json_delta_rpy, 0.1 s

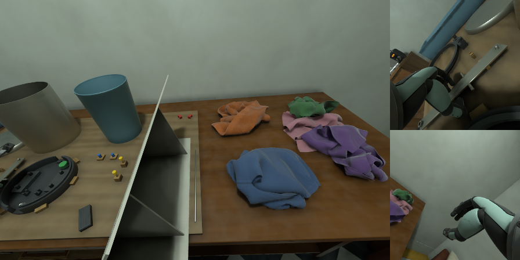R 474 -549 1168, 50 0 -87, 87 -1 50, 30, tips 13 18 104, 18 61 105, 3 61 105. L 304 757 819, -1 4 -100, 33 -94 -4, 20, tips 13 -16 91, 14 -61 91, 5 -36 62. Base. Camera 236 25 1237, 73 24 -64, 25 -96 -8

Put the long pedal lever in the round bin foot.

{"left": {"grip": 0.14, "index": {"index_x": 0.0, "index_y": -1.4, "index_z": 0.4}}}
